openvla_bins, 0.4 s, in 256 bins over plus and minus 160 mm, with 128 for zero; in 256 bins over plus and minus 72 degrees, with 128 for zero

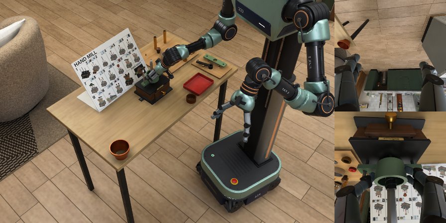R -75 -201 1916, -44 31 84, -61 58 -53, 62, tips 0 -40 145, 12 38 146, -12 42 147. L 232 55 1276, -32 83 45, 64 55 -54, 126, tips 0 75 145, 12 -74 147, -12 -74 147. Base. Camera 1382, -2 -69 -73

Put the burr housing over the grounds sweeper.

128 138 139 128 128 128 96 128 128 128 128 128 128 128 128 128 128 128 128 128 128 128 255 128 128 128 128 128 128 128 128 128 128 128 128
